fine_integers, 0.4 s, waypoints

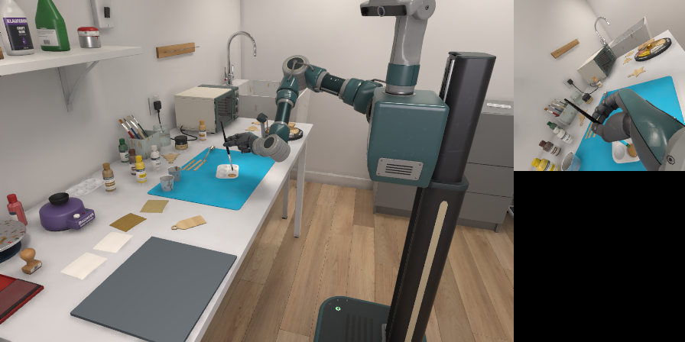R 583 -122 140, 96 8 -25, 8 -100 0, 4, tips 15 37 125, 23 56 125, 6 56 125, -10 43 56, -22 42 51. Base. Camera 146 957 554, 26 -87 -41, -96 -29 1
58297,-12194,13965,-24482,-1034,-18903,374,1460,3727,12460,2321,5629,12500,554,5572,12519,-987,4268,5610,-2191,4164,5067,0,0,0

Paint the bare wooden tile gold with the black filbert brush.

58388,-12290,13905,-24495,-1037,-18899,0,1576,5259,11945,2180,4846,12206,528,4783,12147,-997,4289,5606,-2156,4166,5057,7,9,3
